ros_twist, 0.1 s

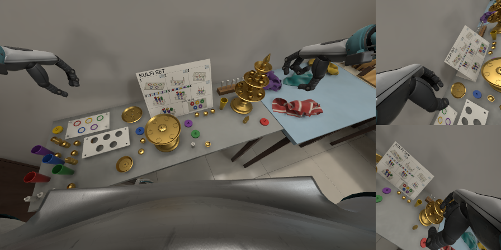R 407 -354 411, 0 1 -100, 98 20 0, 34, tips 15 13 110, 15 81 111, 6 43 75. L 411 346 414, 0 0 -100, -98 20 0, 30, tips 15 -25 124, 24 -69 125, 6 -69 126. Base. Head -3 59. Camera 96 -8 681, 52 -2 -85, -5 -100 0

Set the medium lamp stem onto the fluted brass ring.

right_twist: {linear: {x: 0.000, y: 0.000, z: 0.000}, angular: {x: 0.00, y: 0.00, z: 0.00}}
right_gripper: {position: 0.034}
right_thumb: {thumb_x: 0.000, thumb_y: 0.000, thumb_z: 0.000}
right_index: {index_x: 0.000, index_y: 0.000, index_z: 0.000}
right_middle: {middle_x: 0.000, middle_y: 0.000, middle_z: 0.000}
left_twist: {linear: {x: 0.000, y: 0.000, z: 0.000}, angular: {x: 0.00, y: 0.00, z: 0.00}}
left_gripper: {position: 0.030}
left_thumb: {thumb_x: 0.000, thumb_y: 0.000, thumb_z: 0.000}
left_index: {index_x: 0.000, index_y: 0.000, index_z: 0.000}
left_middle: {middle_x: 0.000, middle_y: 0.000, middle_z: 0.000}
cmd_vel: {linear: {x: -0.031, y: 0.175}, angular: {z: 0.01}}
head: {pan: 0.00, tilt: 0.00}
